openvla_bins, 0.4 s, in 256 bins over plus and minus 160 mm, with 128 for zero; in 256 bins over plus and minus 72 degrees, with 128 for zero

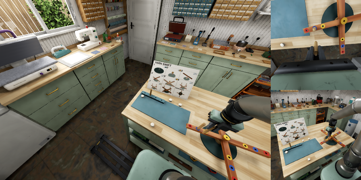R 413 207 490, 0 68 73, 85 39 -35, 15. Base. Camera 728, 0 -68 -73

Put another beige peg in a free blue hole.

173 174 86 128 128 128 0 128 128 128
